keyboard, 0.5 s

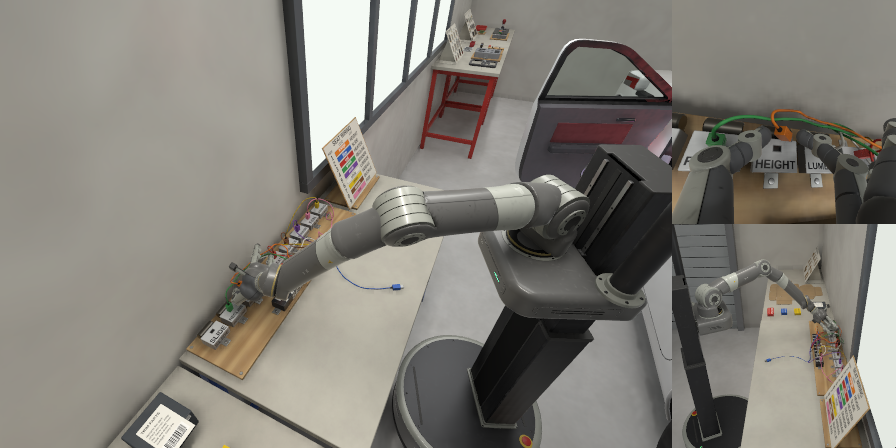R -313 864 712, -57 64 51, 43 -29 85, 33, tips 0 -29 176, 30 124 157, 0 27 178, -30 125 157. Base. Camera 951, 0 65 76, 100 1 0

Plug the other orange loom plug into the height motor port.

> a6 f7 w7 x2 thumb 0 2 -1 middle 0 -2 -1
